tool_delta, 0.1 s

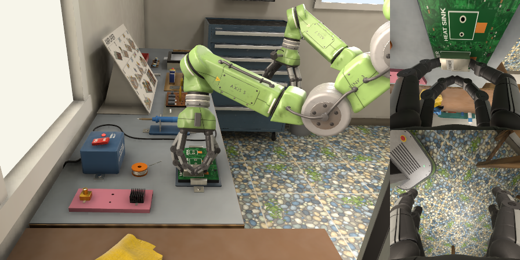R 334 356 1173, -11 99 1, -60 -7 80, 126, tips 18 -74 147, 18 74 147, -18 74 147, -18 -74 147. L 13 416 668, -2 91 -41, 100 3 2, 40, tips 18 27 144, 18 -29 145, -18 -4 144, -18 4 145. Base. Camera 453, 2 42 91, 100 -4 0

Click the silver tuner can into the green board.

R502502501500500500500 L501502503500500500485t500477492i500534486m500528480r500472480 B500500500
